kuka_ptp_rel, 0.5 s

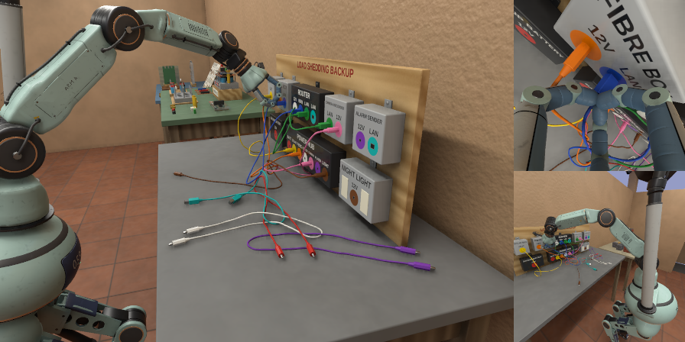R joints -32 35 62 138 -47 -58, 671 283 211, 65 -11 -75, 21 -93 31, 1, tips 0 -10 133, 4 2 130, -9 6 133. Torso joints 171. Base. Camera 318 -869 424, 22 91 -35, 97 -25 -4

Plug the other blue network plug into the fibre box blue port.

PTP_REL {A1 -0.19, A2 -0.67, A3 1.21, A4 -0.47, A5 0.30, A6 0.71}
GRIP(0.0)
SET_thumb({thumb_x 0.0, thumb_y -5.0, thumb_z 1.5})
SET_index({index_x 5.7, index_y 3.6, index_z 2.7})
SET_middle({middle_x -5.8, middle_y 3.5, middle_z 2.8})
